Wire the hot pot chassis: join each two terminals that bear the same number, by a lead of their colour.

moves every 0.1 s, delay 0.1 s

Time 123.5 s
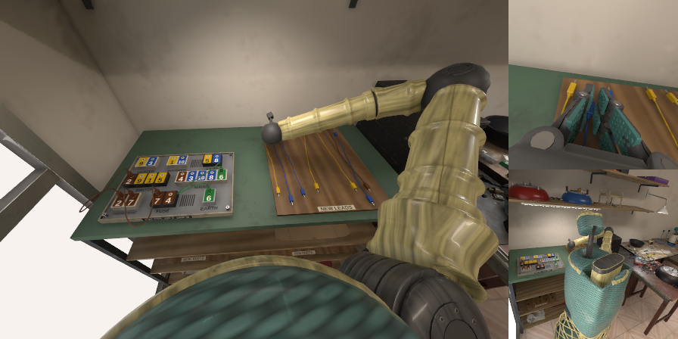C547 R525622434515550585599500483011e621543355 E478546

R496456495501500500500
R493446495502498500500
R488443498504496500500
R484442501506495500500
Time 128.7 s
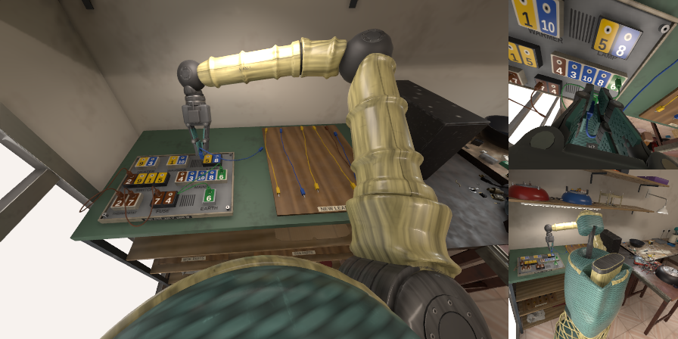C547 R452595365503589454600500506011e568529373 E478546

R497502499500500500500
R512515506498500500500
R521522509496500500500
R521524508496500500500e517521505
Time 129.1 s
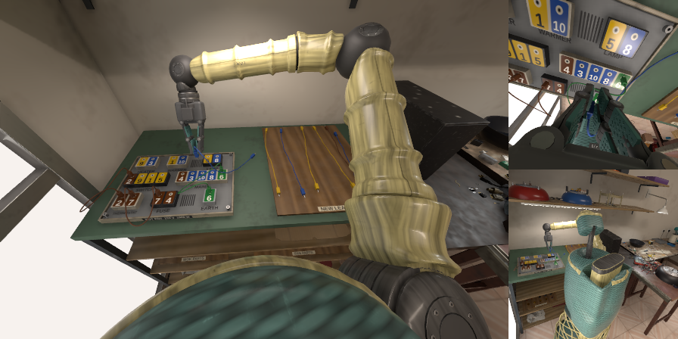C547 R450595364503589455600500507011e566528372 E478546

R514519506497500499500
R508513504497500499500
R503506501
hold
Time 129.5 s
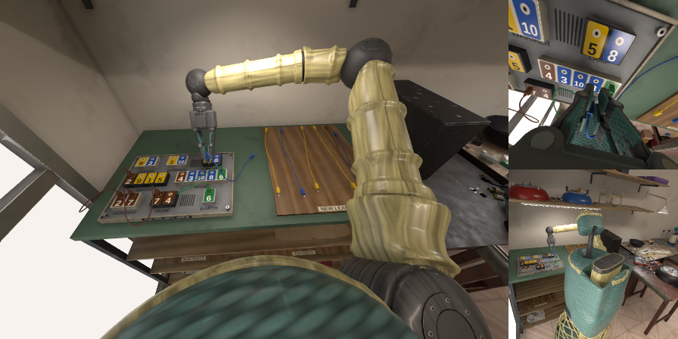C547 R457603367504587450600500507011e572535374 E478546

hold
R500499500
hold
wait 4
R500507500
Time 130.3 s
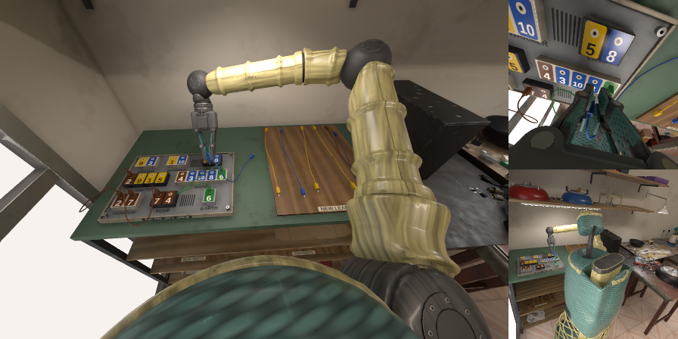C547 R457603367504587450600500507011e572535374 E478546

R500515499
R500520499500500501500
R500520500
R500516500
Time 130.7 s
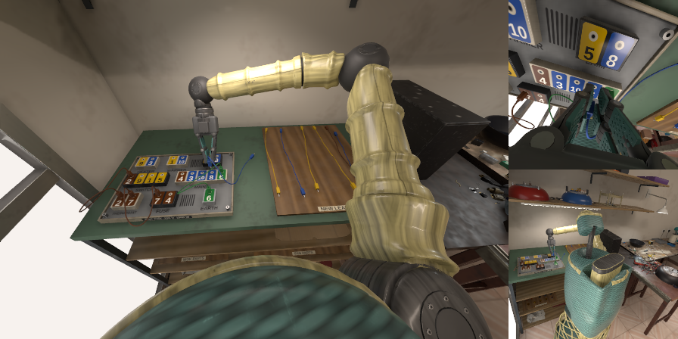C547 R458609367503587450600500507011e572537375 E478546

R500512499
R499509499
R499506499
R500504500
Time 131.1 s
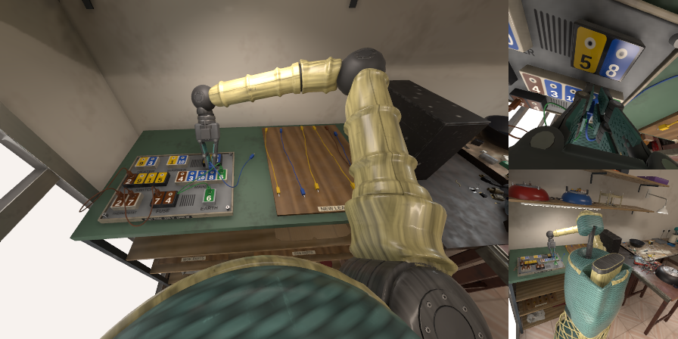C547 R457615367503587450600500507011e571540376 E478546

hold
hold
hold
R500505499
R500509499502500500500
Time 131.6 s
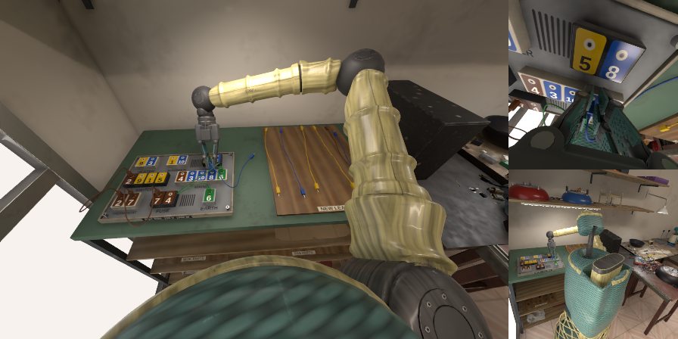C547 R457615367503586450600501507011e571540376 E478546

R500512499
R500514499
R500513499
R500509499
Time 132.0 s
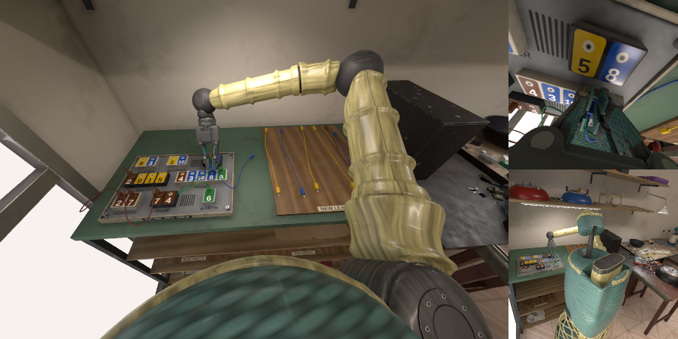C547 R457617367503586450600501507011e571541376 E478546

R500505499
R500501500501501500500
hold
R500500500501500500500
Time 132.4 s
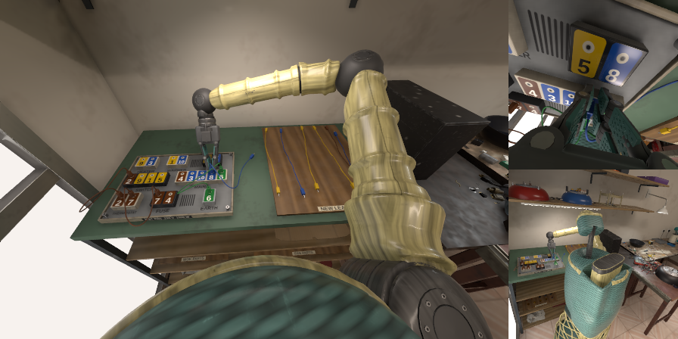C547 R458617367503586450600500506011e571541376 E478546

hold
hold
R500500500500500500511
hold
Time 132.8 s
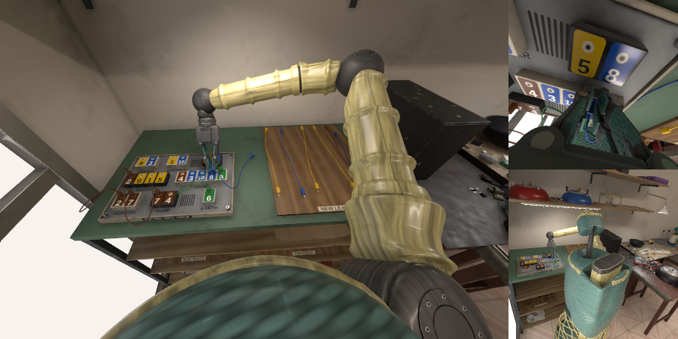C547 R458617367503587450600500506011e571540376 E478546

hold
R499500499
R499496501
R499488504
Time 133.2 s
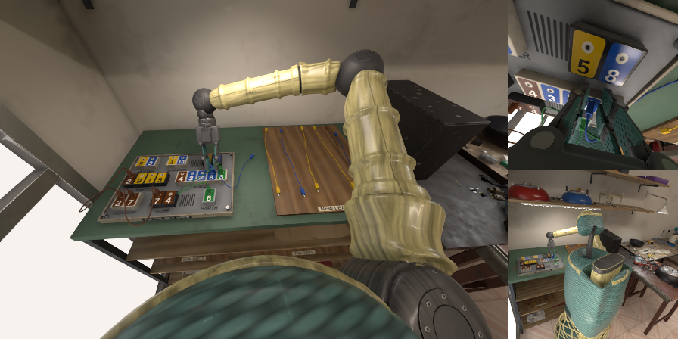C547 R457617367503586450600500506022e571540376 E478546

R500474508503500500504e502489496
R499459512507500500500e504478492
R499448513512500501500e505467487
R501443511518501500500e507458482
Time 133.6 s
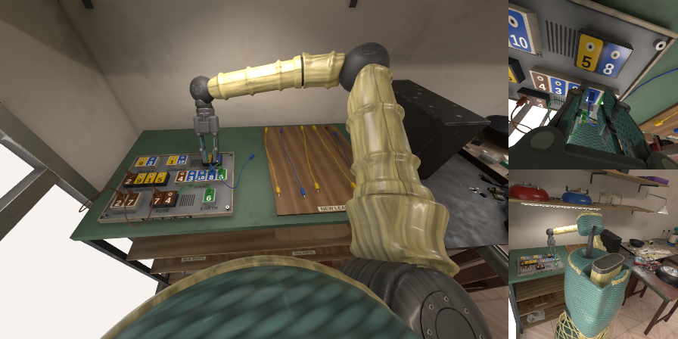C547 R457606371503589454600500506026e572535374 E478546

R507450510523502498500e510456479
R514464512525504496500
R522482514525507494500
R528495516525510492500
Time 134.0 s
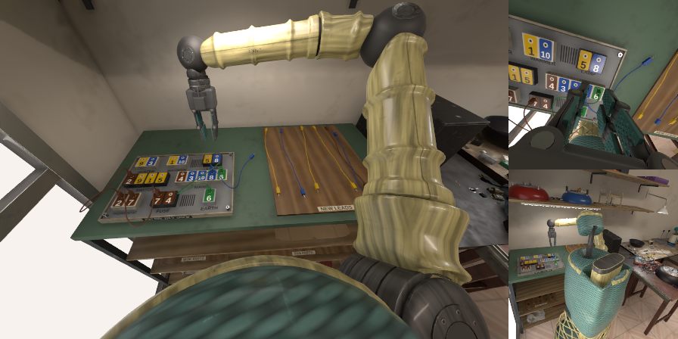C547 R461585376504599485600496502026e576517365 E478546

R532503515526512492500
R533506514527512493500e512479482
R532506514527511494500
R532507514527511495500
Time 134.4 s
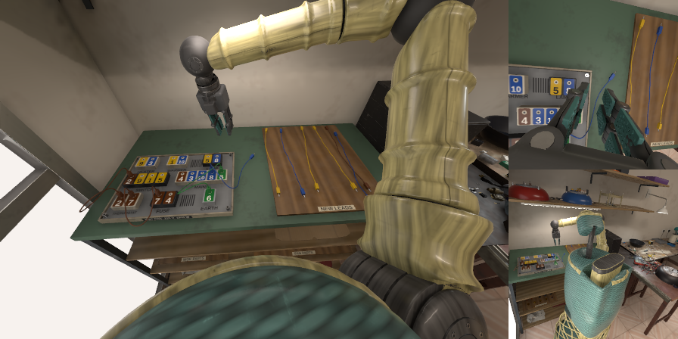C547 R474585383515596522598489482026e582505357 E478546

R531508513526511496500
R530511511526510497500
R525521509523508497500e493497500
R517533506519506497500
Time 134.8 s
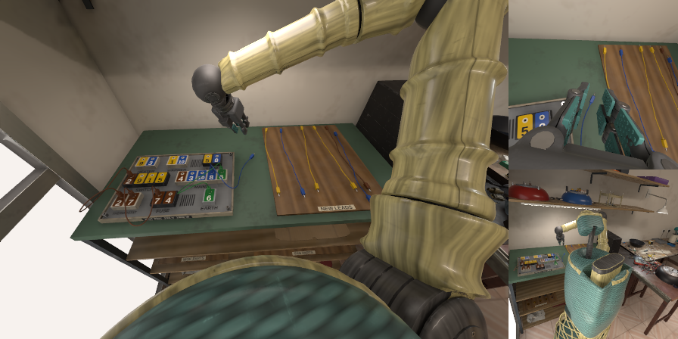C547 R488588389526580554593495463026e584498351 E478546

R509544502514505497500
R503551499509504497500
R500546498505503497500
R499533498503502498500
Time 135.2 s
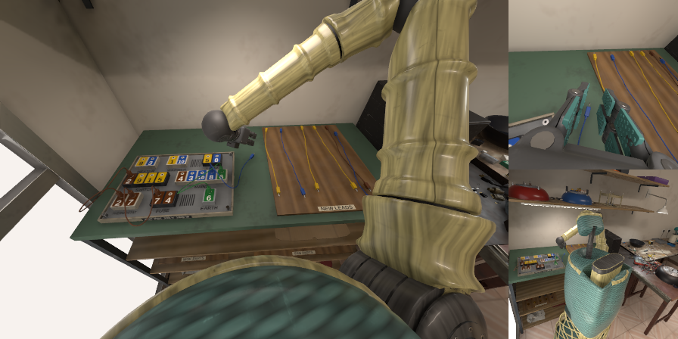C547 R493606390534565568589501455026e573502357 E478546

R499517498502501499500
R500506499
R500501500
hold
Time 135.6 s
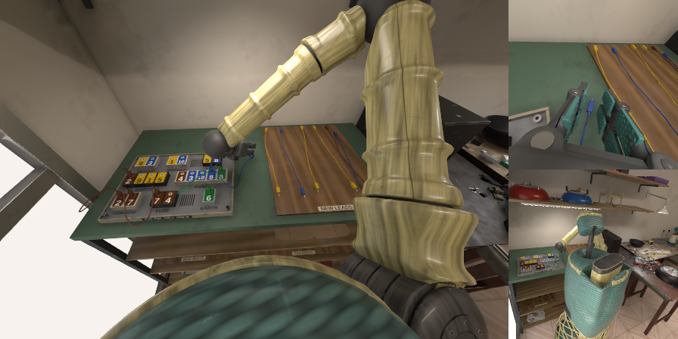C547 R493615390537561570588500453026e566506361 E478546

hold
hold
R502508502501501499496
R505516504502501499500
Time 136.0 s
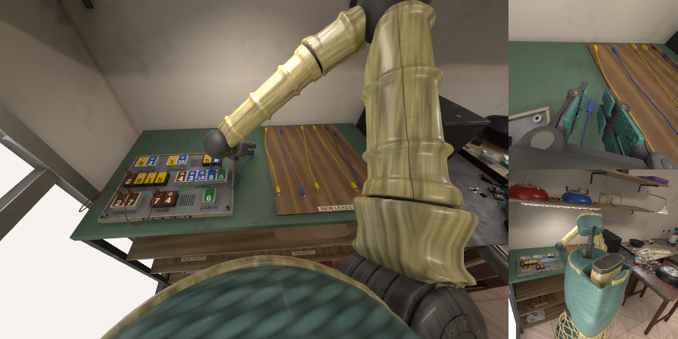C547 R493616390537561570588500453026e566506361 E478546

R505520505502501499500
R505517504502501499500
R504512503
R502508502
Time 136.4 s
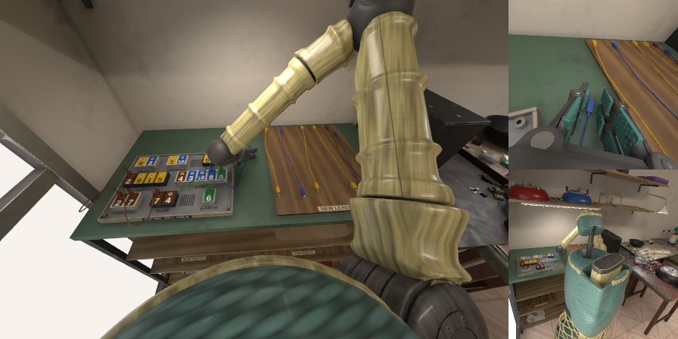C547 R495624392539559571587500451022e562510364 E478546

hold
hold
R500500500500500500478
hold
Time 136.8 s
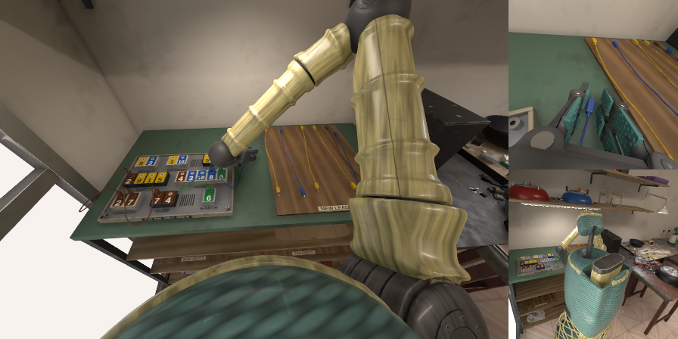C547 R496625392539559571587500451022e562512365 E478546

hold
R500500500
R500498500
R498490499497500502500
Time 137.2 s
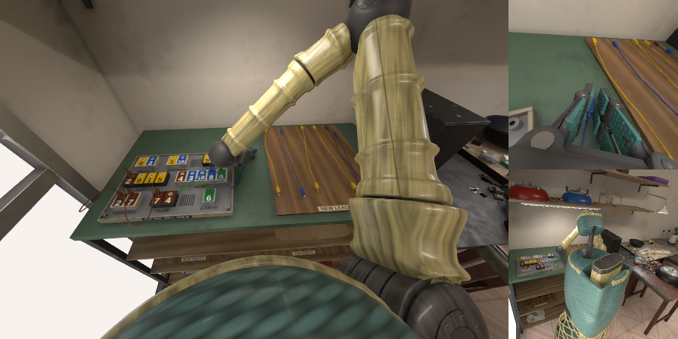C547 R496625393539559571587500451011e562511365 E478546

R497478497493500504500
R495461494488499505500
R492450491482497507500e548484479
R490449487476495508500e552492480
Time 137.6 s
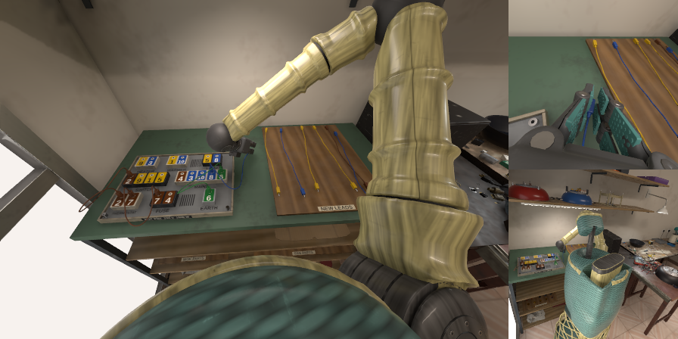C547 R494612391535570562588499453011e572507360 E478546

R490454484473492508500e547499483
R488457483473489508500e541506488
R488459483473488509500
R488464484472488510500
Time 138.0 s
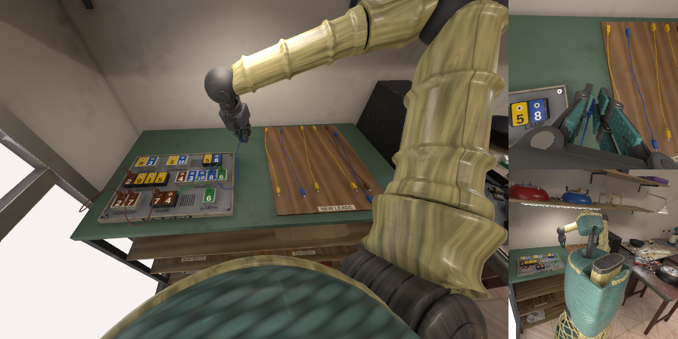C547 R489592384518593533594494467011e592506353 E478546

R487470487472488510500
R483485495472488508500
R478503503472488505500
R473520511471489503500
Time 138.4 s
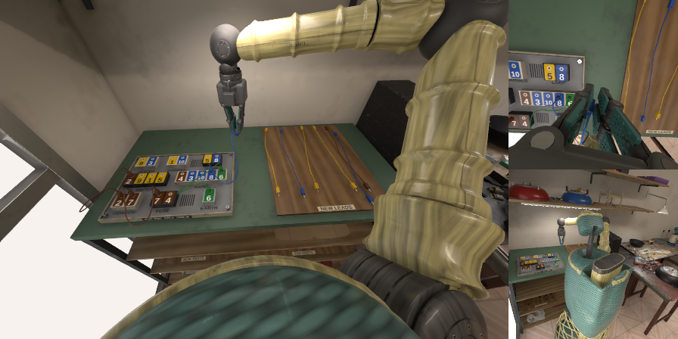C547 R483582380502600494599497487011e599513355 E478546

R470531516471489502500e458538536
R469536517473490502500e455541535
R469536516477492502500e455540530
R470532512484495501500
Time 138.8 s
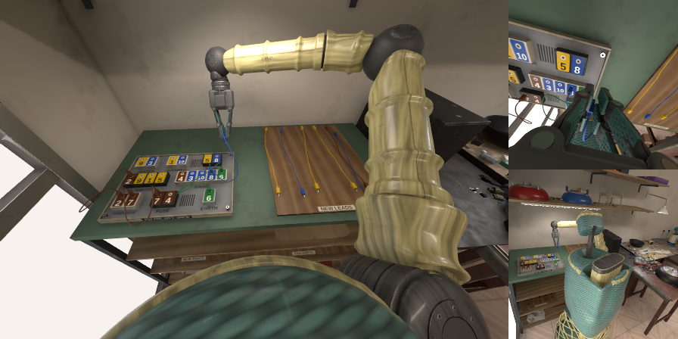C547 R470595386503589454600499504011e582528368 E478546

R472527509491498501500
R479518506496500501500
R487511503498500500500
R494505501
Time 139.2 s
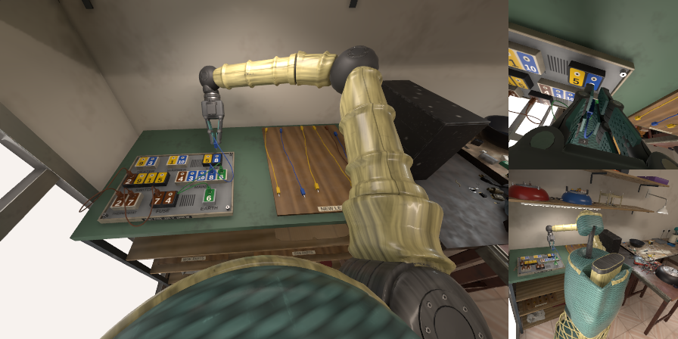C547 R460605390504582442600500507011e567538376 E478546

R498502500
hold
hold
hold
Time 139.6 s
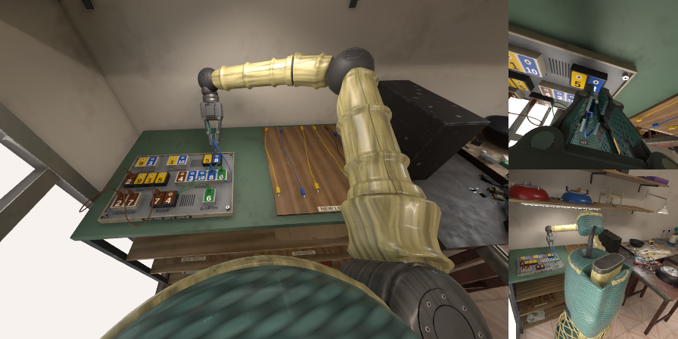C547 R459606391504581442600500507011e565539377 E478546

hold
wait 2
R500508500
R500517500500501500500
R500519500
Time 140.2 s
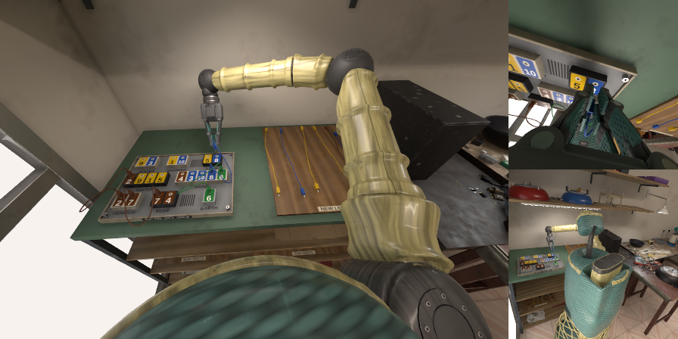C547 R459608391504582442600500507011e565540377 E478546

R500515500
R500511499
R500508499
hold
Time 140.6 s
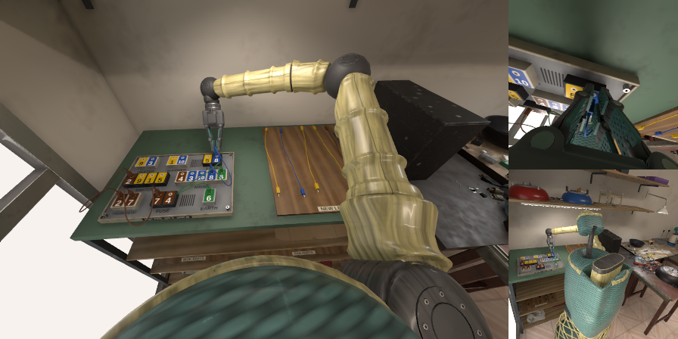C547 R459614391503581442600500506011e565543378 E478546

R499503500
hold
hold
R500504499501500500500
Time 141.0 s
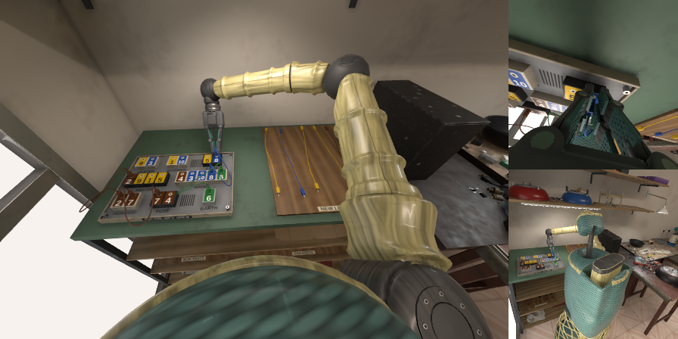C547 R459615391504581442600500506011e564543378 E478546

R500508499502500500500
R500511499
R500512499502500500500
R500510499
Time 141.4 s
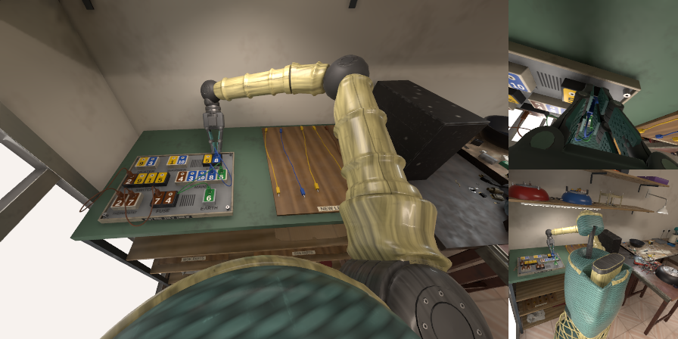C547 R459617391504582442600500507011e564544378 E478546

R500509499
R500505500501500500500
R500501500500500500500
R500500500
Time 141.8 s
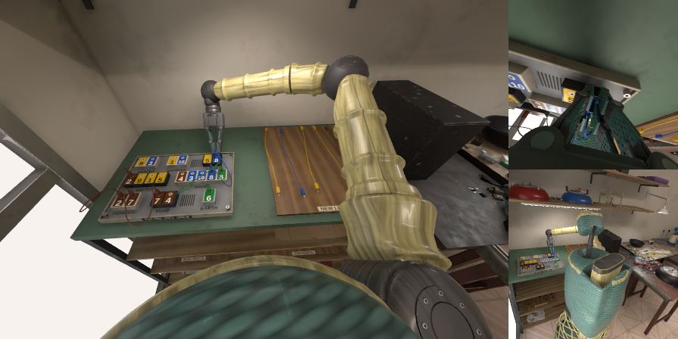C547 R459617391504581442600500507011e564544378 E478546

hold
hold
R499500500500500500511
hold
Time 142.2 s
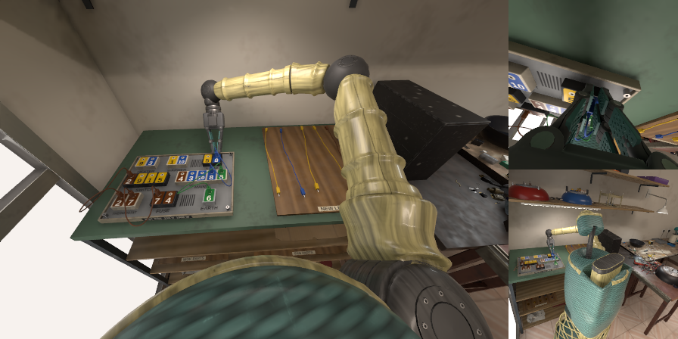C547 R459617391504581442600500507011e564544378 E478546

hold
hold
R500495501501500500500
R500486506
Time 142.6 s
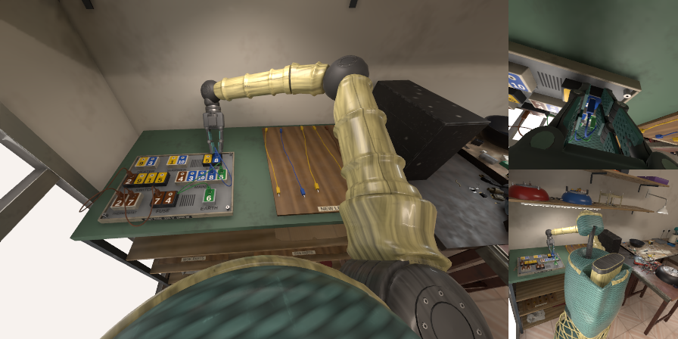C547 R459617391504581442600500507022e564544378 E478546

R499471511503500500504
R498454514508500500500
R501443515516500501500e508464487
R506439515523500501500
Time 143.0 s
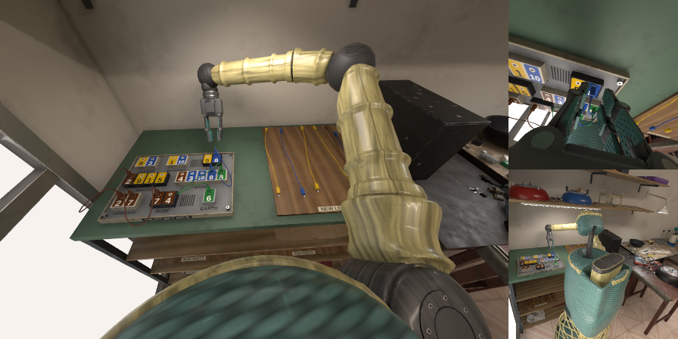C547 R458601396503586450600500507026e564537376 E478546

R518449517527501501500
R533466522528501502500
R546481526528501502500
R553491528528502501500e557489476
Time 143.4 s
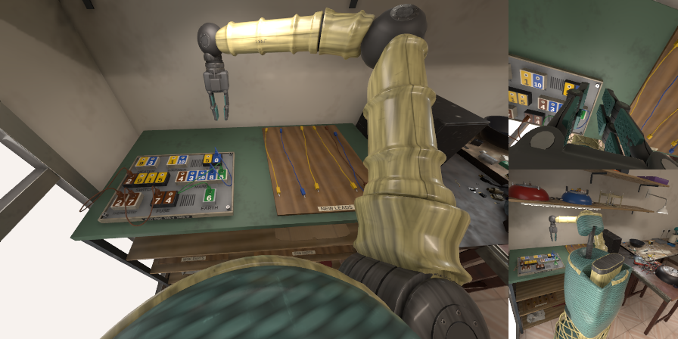C547 R472582407500600494600500505026e582517364 E478546

R555500528528502501500e558499477
R555507527526502500500e556506478
R554514527524502500500
R553519527524502500500
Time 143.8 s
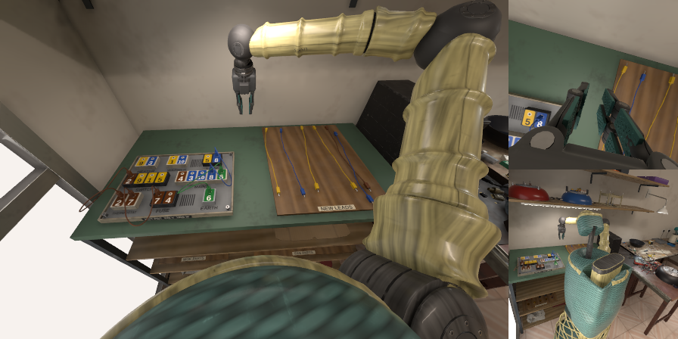C547 R493583418500596529600500502026e601518356 E478546

R553521525523502499500
R553521525523502499500
R552523525523502500500e547536482
R551526524523501500500
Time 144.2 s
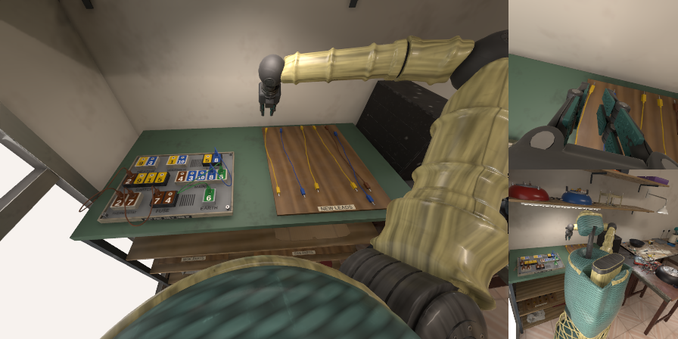C547 R517591429501580560600500499026e623527347 E478546

R544532519522501499500
R531539512521502499500
R517538505517502500500
R506532500511501500500
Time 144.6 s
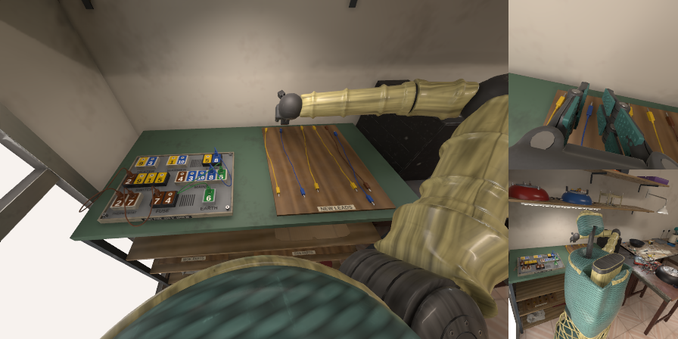C547 R533606436503557582600500497026e638544341 E478546

R501521498506500500500
hold
hold
R500500500
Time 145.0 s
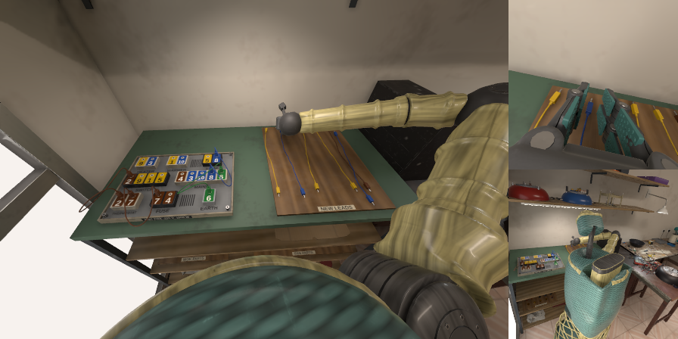C547 R534613436503550587600501497026e639549342 E478546

hold
hold
hold
R500508504500502499496
R501516509500504499500
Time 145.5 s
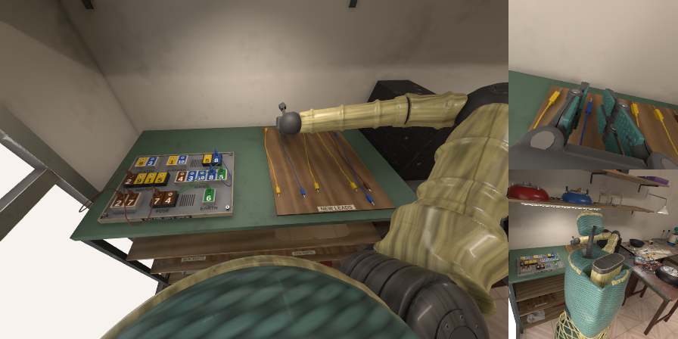C547 R534613436503550586600501497026e639549342 E478546

R501519511500504499500
R501517509
R501512506500501500500
R500507503
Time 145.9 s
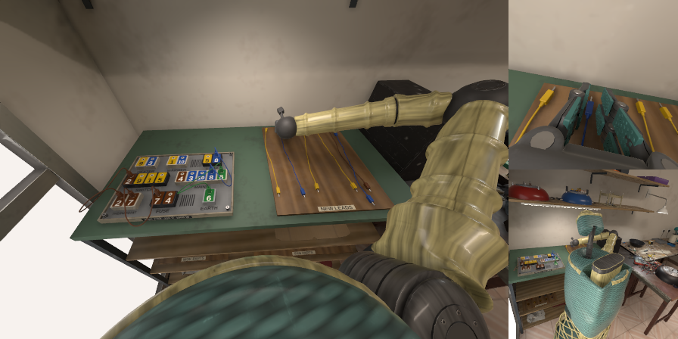C547 R535621440508550586600499492022e634549347 E478546

R500503501
hold
hold
R500501500500500500478
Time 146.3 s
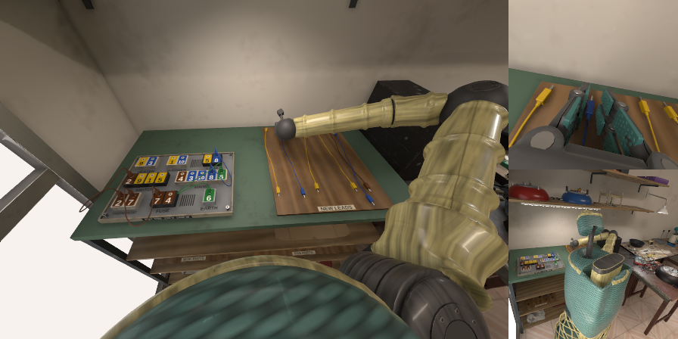C547 R535622441508550586600500491022e634550347 E478546

hold
hold
hold
hold
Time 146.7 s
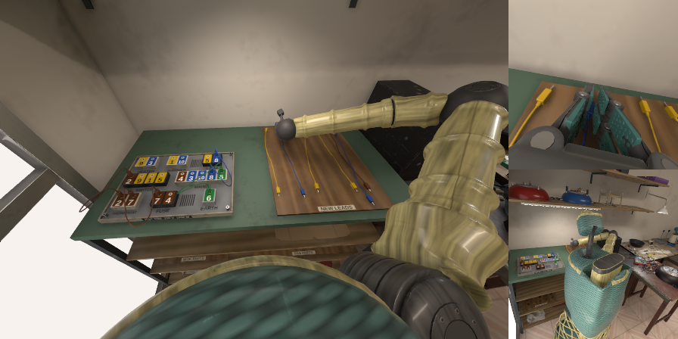C547 R535623441507550586600500491011e634550347 E478546

hold
R500495500
R500487499
R498472496
R496456494501500500500
R490445494503499500500
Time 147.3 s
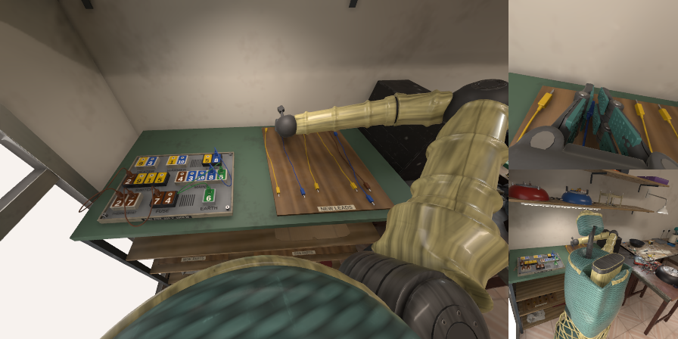C547 R535617441508550586600500491011e635548346 E478546

R484442497505498500500
R479443499507497500500
R475444500507496500500
R474444501508496500500
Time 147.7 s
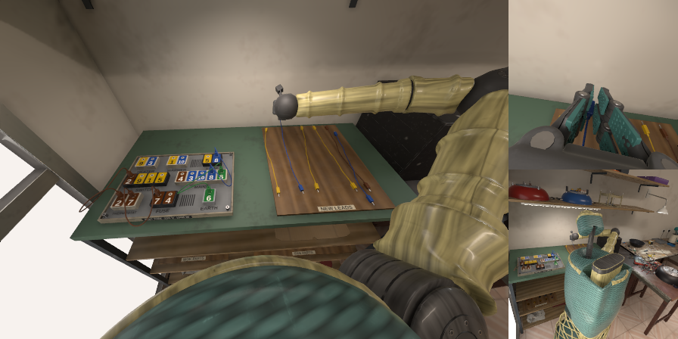C547 R529592439505544590600501494011e635541343 E478546

R474445501509496500500
R474445501509496500500
R474445501508496500500
R472446501508496500500e486482503
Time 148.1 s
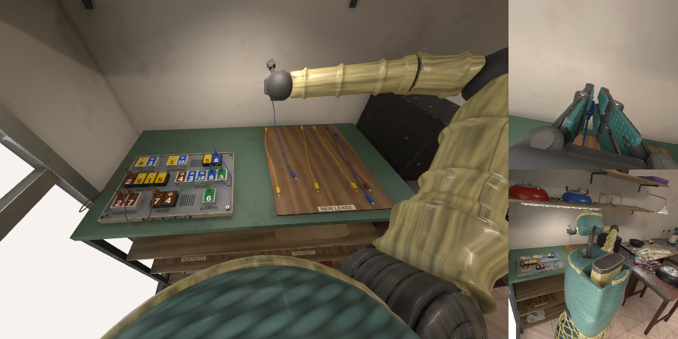C547 R516564440499532595600501501011e628528344 E478546

R470450500508496499500
R463459500507497500500
R453471499504498500500
R444482499502499500500
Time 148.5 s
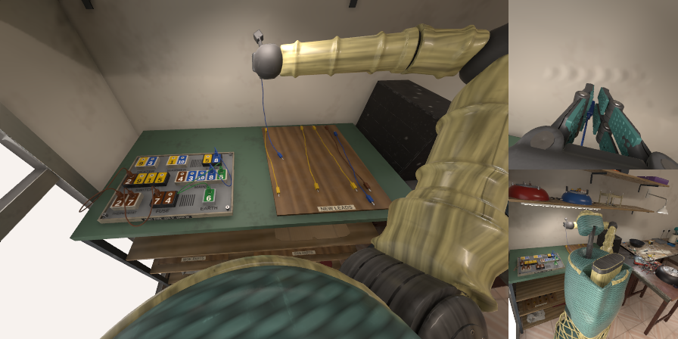C547 R504546440494523597600500506011e620521346 E478546

R439487499501500500500
R437490499
R436491498
R441495497498500500500
